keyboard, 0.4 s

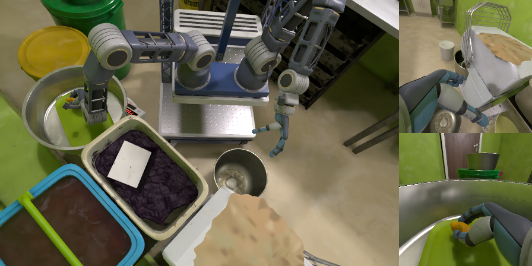R -437 984 582, -75 66 9, 7 -6 100, 17, tips 13 23 103, 20 52 105, 5 53 105, -8 34 51. L 308 744 317, -70 58 -41, -66 -32 68, 81, tips 13 10 103, 18 -89 104, 3 -89 105, -11 -90 102. Camera 1520, 11 90 42, 99 -12 0

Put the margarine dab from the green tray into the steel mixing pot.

R> d15 r47 w4 k2 q2 x17 thumb -1 1 0 ring 0 1 -3
